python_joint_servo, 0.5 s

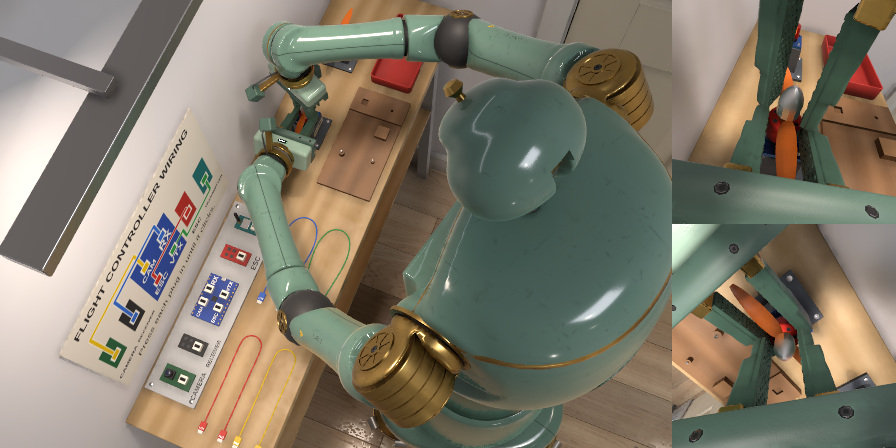R joints 61 14 -60 68 92 -118 2, 538 -111 99, -1 0 -100, 99 -16 -1, 25. L joints 40 1 -44 54 106 -47 -67, 537 -107 71, 25 -90 -35, -96 -26 0, 27. Torso joints 397. Base. Camera -36 372 1427, 26 -23 -94, -79 -61 -7
right.servo_j([1.071, 0.242, -1.041, 1.183, 1.610, -2.051, 0.035])
right.gripper.move(0.025)
left.servo_j([0.695, 0.021, -0.774, 0.945, 1.852, -0.828, -1.175])
left.gripper.move(0.027)
torso.move(0.397)
base.move(0.000, 0.000, 0.000)

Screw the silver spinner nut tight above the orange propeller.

right.servo_j([1.078, 0.244, -1.053, 1.179, 1.613, -2.042, 0.554])
right.gripper.move(0.000)
left.servo_j([0.696, 0.020, -0.774, 0.942, 1.851, -0.828, -1.175])
left.gripper.move(0.017)
